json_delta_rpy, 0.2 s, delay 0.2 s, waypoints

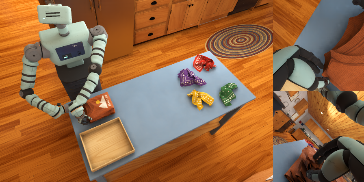R 379 -53 903, -7 67 -74, -8 74 67, 25, tips 13 19 104, 18 57 105, 3 57 105. L 533 -50 903, 12 66 -74, 3 74 67, 20, tips 13 -23 105, 18 -56 105, 3 -55 105. Base. Camera 1168 -17 2098, -50 26 -82, 43 90 3

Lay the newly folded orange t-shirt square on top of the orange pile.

{"right": {"position": {"x": 2.6, "y": -17.8, "z": 0.0}, "rotation": {"roll": -0.2, "pitch": -0.2, "yaw": 0.0}, "grip": 0.32, "thumb": {"thumb_x": -0.2, "thumb_y": 0.7, "thumb_z": 0.4}, "index": {"index_x": -0.1, "index_y": -0.3, "index_z": 0.3}, "middle": {"middle_x": 0.0, "middle_y": 0.1, "middle_z": 0.0}}, "left": {"position": {"x": -0.6, "y": -15.2, "z": 2.0}, "rotation": {"roll": 0.3, "pitch": 0.2, "yaw": -0.1}, "grip": 0.25, "thumb": {"thumb_x": 0.0, "thumb_y": -0.8, "thumb_z": 0.2}, "index": {"index_x": 0.0, "index_y": 1.0, "index_z": 0.0}, "middle": {"middle_x": 0.0, "middle_y": -0.1, "middle_z": 0.0}}, "base": {"forward": 0.0, "left": 0.5, "turn_left": 0.0}}
